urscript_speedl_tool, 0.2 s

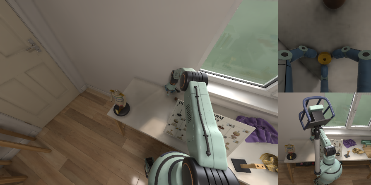R 311 790 615, 0 100 3, -100 1 -7, 40, tips 0 -28 133, 24 14 132, -24 14 133. Base. Camera 790, 0 79 61, 100 0 0

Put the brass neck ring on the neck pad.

speedl(in_tool([0.000, 0.001, 0.005, 0.00, 0.00, 0.00]), a=5)
rq_move(183)
set_thumb([0.000, 0.000, 0.000])
set_index([0.000, 0.000, 0.000])
set_middle([0.000, 0.000, 0.000])
set_base([0.000, 0.000, 0.00])
